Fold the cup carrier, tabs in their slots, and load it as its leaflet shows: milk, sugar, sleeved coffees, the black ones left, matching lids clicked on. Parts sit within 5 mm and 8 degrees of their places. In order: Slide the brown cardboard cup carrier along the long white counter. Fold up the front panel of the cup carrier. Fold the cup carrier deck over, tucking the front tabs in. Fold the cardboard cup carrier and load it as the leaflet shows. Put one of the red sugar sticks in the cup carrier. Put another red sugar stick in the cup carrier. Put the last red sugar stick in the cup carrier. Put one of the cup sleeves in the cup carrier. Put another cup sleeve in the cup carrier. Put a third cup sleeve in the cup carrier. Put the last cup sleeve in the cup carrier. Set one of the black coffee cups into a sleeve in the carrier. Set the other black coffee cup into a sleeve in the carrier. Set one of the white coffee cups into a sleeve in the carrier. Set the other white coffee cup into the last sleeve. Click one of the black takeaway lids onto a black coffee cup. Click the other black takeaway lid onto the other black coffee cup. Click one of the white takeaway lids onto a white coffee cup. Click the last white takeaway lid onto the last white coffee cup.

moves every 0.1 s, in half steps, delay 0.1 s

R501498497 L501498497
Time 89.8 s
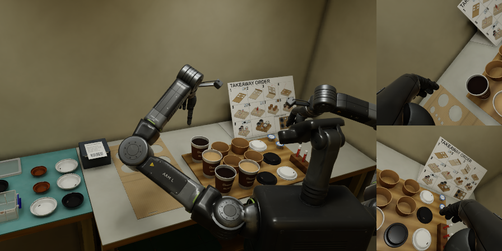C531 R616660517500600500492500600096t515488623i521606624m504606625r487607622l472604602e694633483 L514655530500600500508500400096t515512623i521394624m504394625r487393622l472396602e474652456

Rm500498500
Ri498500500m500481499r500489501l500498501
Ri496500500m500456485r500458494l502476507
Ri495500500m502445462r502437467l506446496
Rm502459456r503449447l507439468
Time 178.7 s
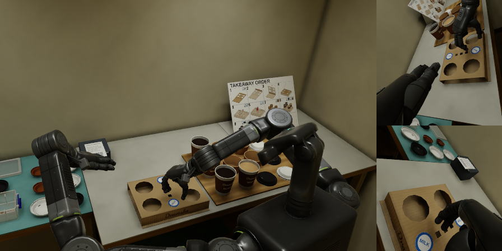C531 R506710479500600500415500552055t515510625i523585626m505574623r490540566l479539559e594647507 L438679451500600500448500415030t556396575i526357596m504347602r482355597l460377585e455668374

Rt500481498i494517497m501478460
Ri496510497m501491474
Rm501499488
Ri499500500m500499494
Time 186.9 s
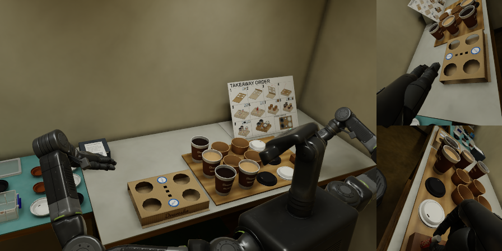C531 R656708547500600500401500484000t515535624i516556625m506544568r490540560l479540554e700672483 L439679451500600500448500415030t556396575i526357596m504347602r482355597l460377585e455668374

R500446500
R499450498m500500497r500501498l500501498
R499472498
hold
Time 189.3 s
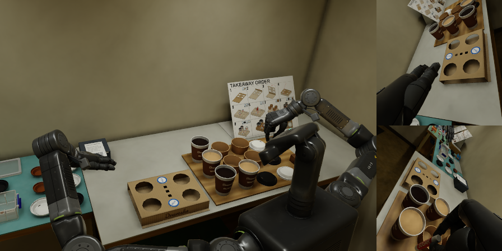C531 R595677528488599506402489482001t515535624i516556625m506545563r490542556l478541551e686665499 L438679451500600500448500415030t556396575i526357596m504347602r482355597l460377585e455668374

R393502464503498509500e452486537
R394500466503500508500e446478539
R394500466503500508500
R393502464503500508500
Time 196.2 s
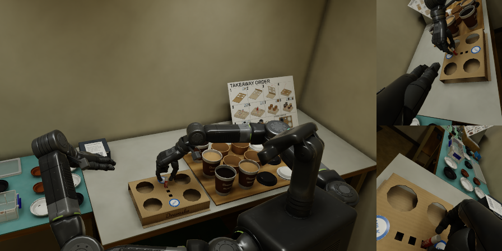C531 R496713502497600500402497480012t515527624i515566626m507543570r490541561l479539556e598663513 L438679451500600500448500415030t556396575i526357596m504347602r482355597l460377585e455668374

R519450506t500495500i500504500m500500502r500500502
R540438511r500500502
R568438522m500500502l501500501
R592450531m500500502r500499501e582478521
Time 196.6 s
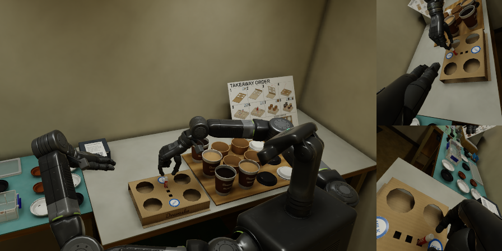C531 R499704503497600500402497480016t515525624i515569626m507544572r490541564l478539558e602660514 L438679451500600500447500415030t556396575i526357596m504347602r482355597l460377585e455668374

R607468536r500499501e597482520
R612482538499502498500l500500501
R614490538r500500501
R614494538r500500501
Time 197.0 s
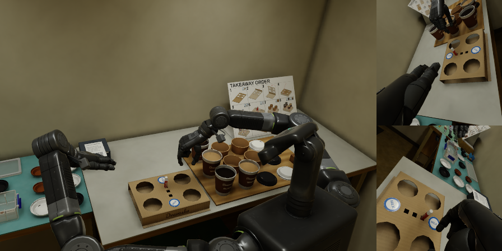C531 R519697510497600500402497481019t515523624i515570626m507543574r490540565l479539559e621656518 L438679451500600500447500415030t556396575i526357596m504347602r482355597l460377585e456668374

R615496537
R616496539499500498500e604514492
R614496539e601508485
R614496539
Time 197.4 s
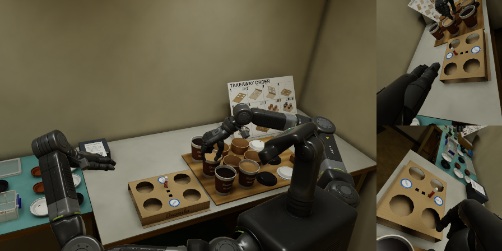C531 R542696518497600500402497481019t515523624i515570626m507543574r490540566l479539560e643659518 L438679451500600500448500415030t556396575i526357596m504347602r482355597l460377585e455668374

R614496538499500498500
R614496538
R614494539499502498500
R614496538e574512465
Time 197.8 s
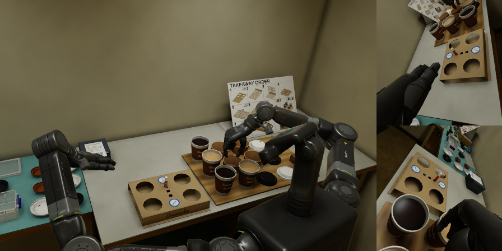C531 R565696526498600500402498482019t515523624i515570626m507543574r490540566l479539560e662663513 L438679451500600500448500415030t556396575i526357596m504347602r482355597l460377585e456668374

R614496538e569510462
R614496538e566510459
R614494538e558512460
R614494538499500498500e550510463
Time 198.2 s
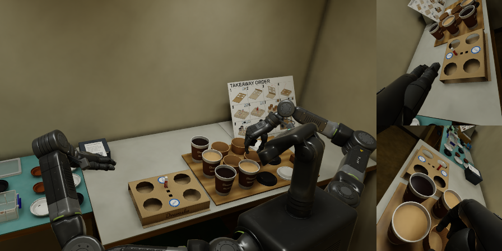C531 R588695534498600500402498482019t515523624i515570626m507543574r490540566l479539560e678665505 L438679451500600500448500415030t556396575i526357596m504347602r482355597l460377585e455668374

R612496538e543508465
R612496538499502498500
R612496538
R614494538
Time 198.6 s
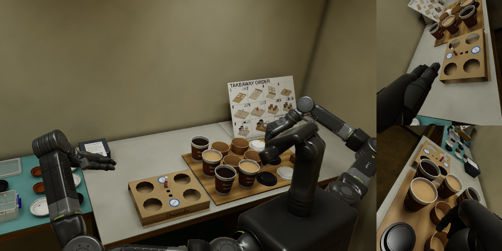C531 R610694542499600500401499483019t515523624i515570626m507543574r490540566l479539560e687667498 L438679451500600500448500415030t556396575i526357596m504347602r482355597l460377585e455668374

R613496536501500497500
R614498538
R604502535
R596506531499502498500
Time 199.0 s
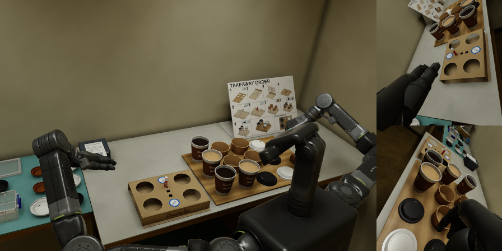C531 R633694550499600500401499483019t515523624i515570626m507543574r490540566l479539560e692669493 L438679451500600500448500415030t556396575i526357596m504347602r482355597l460377585e455668374

R575510524
R551516518
R527516509
R511508502
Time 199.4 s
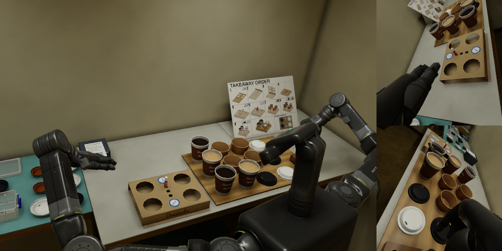C531 R649697555499600500401499484019t515523624i515570626m507543574r490540566l479539560e693669492 L439679451500600500448500415030t556396575i526357596m504347602r482355597l460377585e455668374

hold
hold
R499498498
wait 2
R497498497
hold
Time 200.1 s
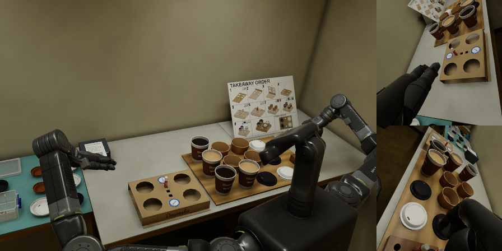C531 R651698556500600500401500484019t515523624i515570626m507543574r490540566l479539560e693669492 L439679451500600500448500415030t556396575i526357596m504347602r482355597l460377585e455668374

R497498497
hold
hold
hold
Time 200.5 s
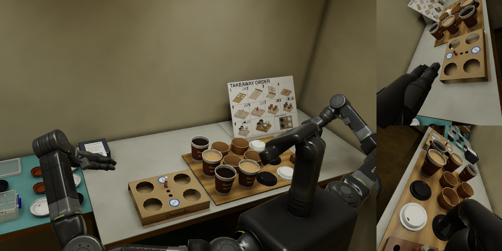C531 R650698556500600500401500484019t515523624i515570626m507543574r490540566l479539560e693669492 L439679451500600500448500415030t556396575i526357596m504347602r482355597l460377585e455668374

R505504502
R511512507
R509526507
R505536502
R502538499
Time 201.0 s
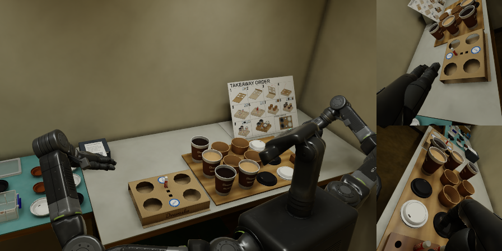C531 R652701557500600500401500484019t515523624i515570626m507543574r490540566l479539560e693670492 L439679451500600500448500415030t556396575i526357596m504347602r482355597l460377585e455668374

R501534497
R501526497
R501516497
R499506498
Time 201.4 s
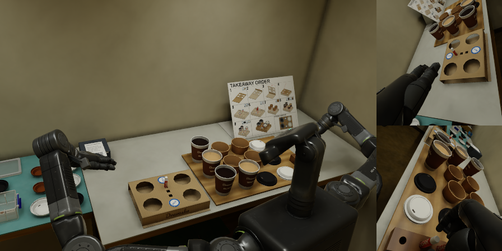C531 R652708557500600500401500484019t515523624i515570626m507543574r490540566l479539560e693671491 L439679451500600500448500415030t556396575i526357596m504347602r482355597l460377585e455668374

hold
hold
Rt500503500i500496500
Rt500505500i500494500
Ri500494500
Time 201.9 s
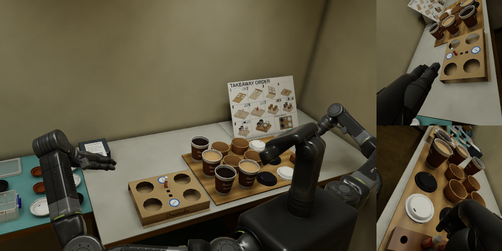C531 R652710557500600500401500484018t515523624i515570626m507543574r490540566l479539560e694671491 L439679451500600500448500415030t556396575i526357596m504347602r482355597l460377585e455668374

Rt500504500i500494500
Rt500504500i501494500
Rt500504500i501493500
Rt500504500i501493500
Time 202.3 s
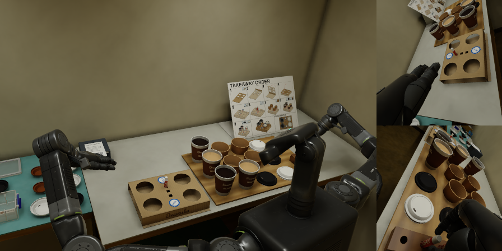C531 R652709557500600500401500484009t515529624i515562626m507543574r490540566l479539560e694671491 L439679451500600500448500415030t556396575i526357596m504347602r482355597l460377585e455668374

Rt500504500i501493500
Rt500504500i501493499
Rt500504499i501495498
Rt501510496i502489495m500500498r500500498l500500498
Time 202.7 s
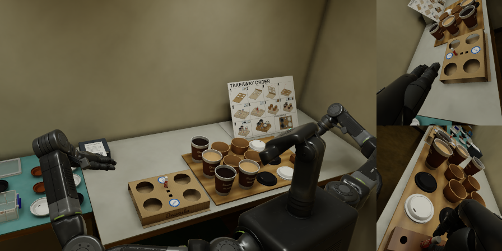C531 R652709557500600500401500484003t515532625i516556627m507544574r490540566l479539560e694671491 L439679451500600500448500415030t556396575i526357596m504347602r482355597l460377585e455668374

Rt501517494i502484493m500500497r500500497l501500497
Rt502518494i503483493m500500497
Rm500500497r500500497l501501497
R501496497m500500497r500500497
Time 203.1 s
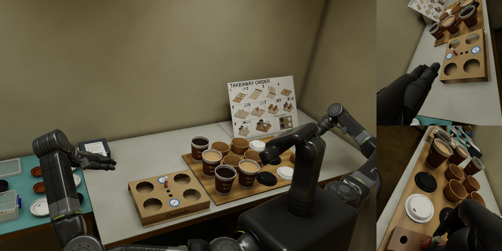C531 R652709557500600500401500484001t515533624i517554625m507544571r490540564l479539557e694671491 L439679451500600500448500415030t556396575i526357596m504347602r482355597l460377585e455668374

R501484497t502516495m500500497l501500498
R501468497t504516495m500500497r500500497l500500498
R499452498t507515495i498483493m500500497l500500498
R499446498
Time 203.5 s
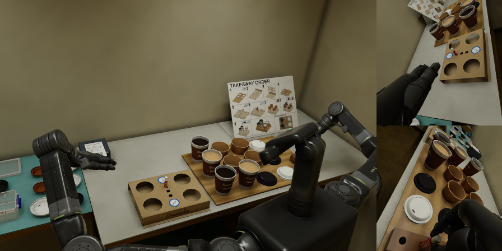C531 R652707557500600500401500484000t512535624i522554626m507544567r490540560l479540555e693671491 L439679451500600500448500415030t556396575i526357596m504347602r482355597l460377585e455668374

R499460498t508515495i496483492m500500497r500501497l500501498
R499482498
Rt509515495i492483491m500501498
Rt511514495r500501499l500501499
